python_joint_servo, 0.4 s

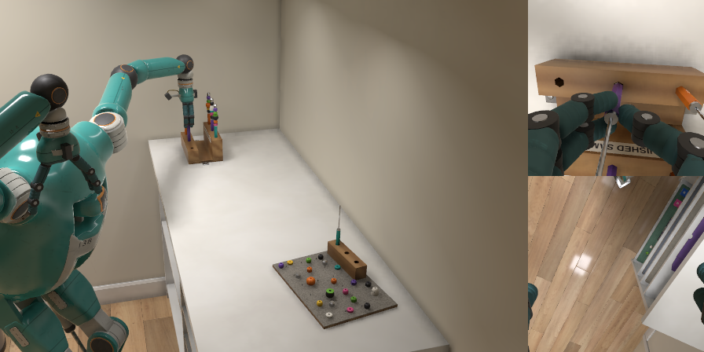R joints 169 100 -91 121 140 -116 4, 278 -284 1166, -1 0 -100, 47 88 0, 126, tips 0 -75 146, 12 74 147, -12 74 147. L joints 112 137 -113 52 -62 88 56, 101 797 927, 5 -7 -100, -51 86 -9, 0, tips 0 9 144, 12 -7 146, -12 -7 146. Torso joints 394. Base. Camera 1015 -1289 1772, -25 87 -43, 96 28 0
right.servo_j([2.954, 1.742, -1.580, 2.116, 2.441, -2.017, 0.069])
right.gripper.move(0.126)
right.move_thumb(0.000, -0.075, 0.146)
right.move_index(0.012, 0.074, 0.147)
right.move_middle(-0.012, 0.074, 0.147)
left.servo_j([1.951, 2.384, -1.974, 0.910, -1.076, 1.532, 0.971])
left.gripper.move(0.000)
left.move_thumb(0.000, 0.009, 0.144)
left.move_index(0.012, -0.007, 0.146)
left.move_middle(-0.012, -0.007, 0.146)
torso.move(0.394)
base.move(0.000, 0.000, 0.000)

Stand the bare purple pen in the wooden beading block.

left.servo_j([1.998, 2.381, -2.076, 0.928, -1.056, 1.464, 0.971])
left.move_thumb(0.000, 0.003, 0.141)
left.move_index(0.012, -0.002, 0.144)
left.move_middle(-0.012, -0.002, 0.144)
